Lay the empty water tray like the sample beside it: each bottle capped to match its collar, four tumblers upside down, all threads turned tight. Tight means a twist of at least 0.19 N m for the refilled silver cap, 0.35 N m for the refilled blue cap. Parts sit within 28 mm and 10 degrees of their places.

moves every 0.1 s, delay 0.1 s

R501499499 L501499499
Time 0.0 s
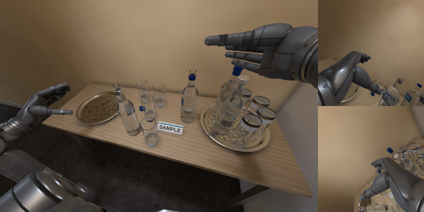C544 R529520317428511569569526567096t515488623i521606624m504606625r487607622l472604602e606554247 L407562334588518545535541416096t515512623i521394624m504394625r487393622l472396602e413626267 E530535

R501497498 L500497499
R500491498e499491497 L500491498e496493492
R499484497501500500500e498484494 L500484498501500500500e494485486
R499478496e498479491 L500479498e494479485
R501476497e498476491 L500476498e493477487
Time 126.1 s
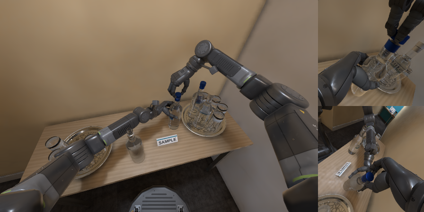C548 R522601363501600500402500479024t514527624i524567625m505565625r490541562l479540556e584563307 L522636363587548490488501401065t515494624i522414625m505414625r489413621l473417609e421609289 E500547

R499499499500548500500l500500498
R499499499500546501500t504524492i499487496r500501497l500501498
R498499499500546501500l500501498
R498499499500546500500t504528490i498485495m500488495r500501497l500501498
R498499499500545500500t505532487i497483494m500487494r500501498
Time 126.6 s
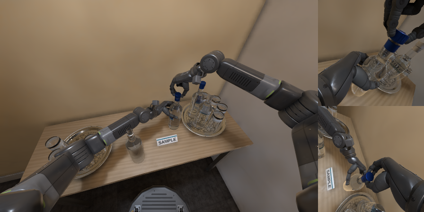C548 R522601363500600500419500559023t514527624i524567625m505564624r490541558l478540553e599561299 L522636363587548490488501401065t515494624i522414625m505414625r489414621l473417609e421609290 E500547

R498499500500545500500t505534486i497482494m500486494l500501499 Lt499452489r500508500
R498499500500547500500r500501499
R498498500500549500500
R498498500500550499500r499501499
R498498501500549499500
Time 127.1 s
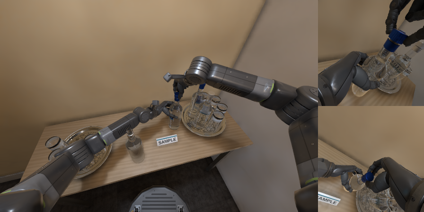C548 R522601363499600500492500600023t514528624i524567625m505564624r490542556l478542551e595560303 L522636363587548490488501401065t516494624i522414625m505414625r488414621l473417609e421609290 E500547

R499498501500542499500e464499517
R499498500500533499500
R500498499499519499500
R500498499499508500500
hold
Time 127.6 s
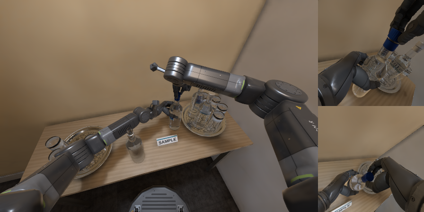C548 R522601363500600501554500584023t514528624i524567625m505564624r489543556l478542551e580560310 L523636363587548490488501401065t518494625i522414625m505414625r488414621l473417609e421609290 E500547

Lt495452488
Rt505526491i498486496m500489496
Rt502509498i499495499m500496499
Rt500499500i500501500m500501500
Rt500499500i500501500m500501500
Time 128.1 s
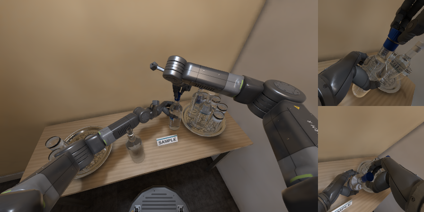C548 R522601363500600500556500583024t514527624i524567625m505565625r489543556l478542551e580560310 L523636363587548490488501401065t518494625i522414625m505414625r488414621l473417609e421609290 E500547

Rt500499500i500502500m500502500
Rt500499500i500502500m500502500
Rt500495500i500505500m500506500r500499501l500499501 Lt494451488
Rt501491500i500508500m500510500r500499502
Rt502493500i500506500m501508500r500498506l501498505
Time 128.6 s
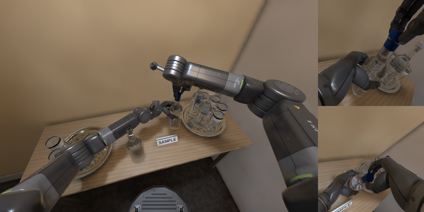C548 R521601363500600500556500583032t513523624i524571625m505569625r489543556l478541551e579560310 L523636363587548490488501401065t517495625i522415625m505414625r488414621l473417609e421609290 E500547

Rt501497500i500503500m501504500r500499504l501499504
Rr501498504
Rr501498503l501499503
Rr500499503
R500500500r500500502
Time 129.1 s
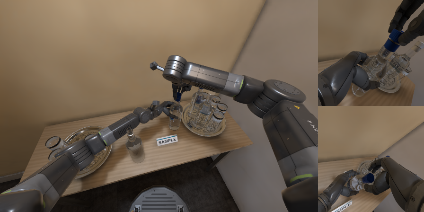C548 R521601363500600500556500583044t515517624i524576625m506576625r490539562l479539556e579560310 L523636363587548490488501401065t517495625i522415625m505414625r488414621l473417609e421609290 E500547

R500501500500498500500l500500502
R500501499500487500500r500501501
R500500499500474500500r500501501e521496492
R500500500500463500500r500501501
R500499500500455500500r500500501
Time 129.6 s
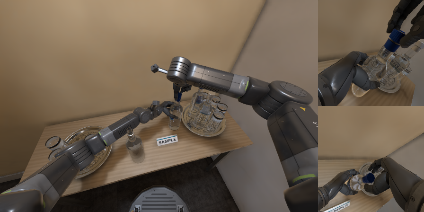C548 R522601363500600500539500592044t515517624i524576625m506576625r490540565l479539559e584560308 L523636363587548490488501401065t516495625i522415625m505414625r488414621l473417609e421609290 E500547

R500499499500452500500
R500499499500450500500e528499483
R499499500500451501500 Lt494451488m501514499r501508500
R499498501500453501500e513498491
R499499501500455501500
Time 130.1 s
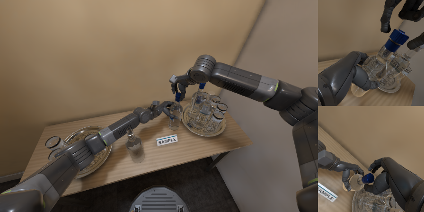C548 R522601363501600499455501589044t515517624i524576625m506576625r490540566l479539559e599559300 L523636363587548490488501401065t516495624i522415625m505414625r489414621l473417609e421609290 E500547

R499499501500457501500
R498500500500456501500
R498499500500454500500
R498499499500453500500
R498498499500452500500e465499519
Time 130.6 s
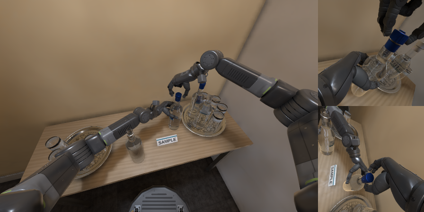C548 R522602363500600499404501527044t515517624i524576625m506576625r490540566l479539559e595562302 L523636363587548490488501401065t516494624i522414626m506413626r489414621l473417609e421609290 E500547

R499498499501454500500
R499498499501462500500
R499499499500474500500
R499499499500488500500
hold
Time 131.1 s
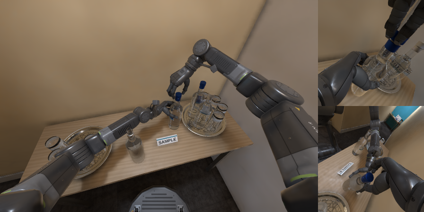C548 R522601363500600500410500456044t515517624i524576625m506576625r490540566l479539559e578561310 L523636363587548490488501401065t515494624i523414626m506413626r489413621l473417609e421609289 E500547

hold
Lt496452488i497527495r500508499
hold
Rt500506500i500494500m500495500
Rt500511500i500489500m500489500
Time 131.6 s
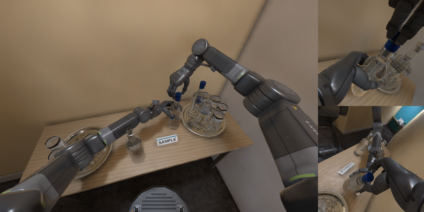C548 R522601363500600500411500454044t515517624i524576625m506576625r490540566l479539559e577561311 L523636363587548490488501401065t515494624i522414625m506413626r489413621l473417609e421609289 E500547

Rt500512500i500488500m500488500
Ri500495500
Rt501508498i499497499m500499499r500500499
Rt502522492i498491496m500494496r500500497l500501498
Rt504534486i498484494m499487493l501500497
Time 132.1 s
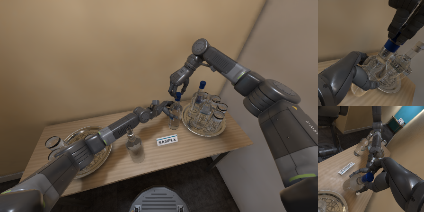C548 R522601363500600500411500454026t515525625i524567626m506566626r490540566l479539559e577560311 L523636363587548490488501401065t515494624i522414625m506413626r489413621l473417609e421609289 E500547

Ri498483494r500500497l501501497
Rt504533487i497480494m499484494r500500497l501501497
R499498499500499500500r500500497 Lt497452489m500515498
Rr500500497l500500498
Rt504533486r500500497l500500498
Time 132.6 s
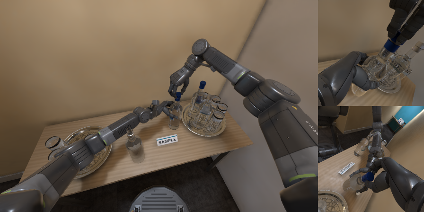C548 R522601363500600500411500454023t515528624i524567625m505565624r491540561l479540555e577561311 L522636363587548490489501401065t515494624i522414625m506413626r489413621l473417609e421609289 E500547

hold
Rr499501498l500501498
hold
hold
Rt503533486r500501499l500501499
hold
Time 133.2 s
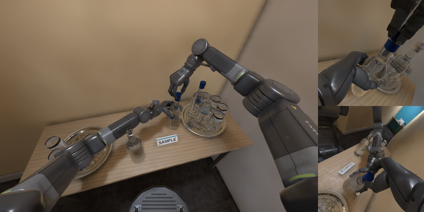C548 R522601363500600500411500454023t515528624i523567625m505565625r490541557l479541552e577560311 L522636363587548490488501401065t515494624i522414625m506414625r489414621l473417609e421609289 E500547

R499499499500507500500
R499499500500519500500r500502499e521501492
R500499500500531500500
R500499499500541500500
R500499499501546500500
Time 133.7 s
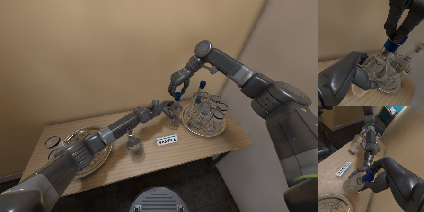C548 R522601363500600500402500478023t514528624i523567625m505566625r490543556l478542551e585561308 L523636363587548490488501401065t516494625i522414625m506414625r489414621l473417609e421609289 E500547

R499499499501548500500 Lt498452488r500508500
R499499500500547500500e525490485
R498499500500546501500
R498499500500544501500
R498499500500544500500e501496500
